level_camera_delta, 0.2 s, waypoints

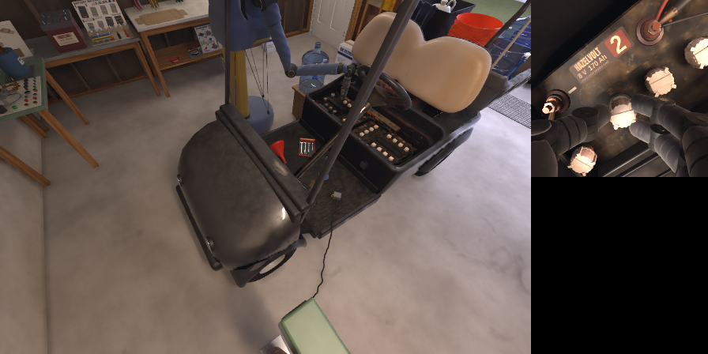R 736 1273 1883, -1 100 0, -14 0 -99, 20, tips 0 -21 175, 15 21 177, -15 23 177. Base. Camera 1822, 0 81 59, 100 0 0

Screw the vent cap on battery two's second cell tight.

R500500500500500499485t500523490i500480493m500481494 B500500500
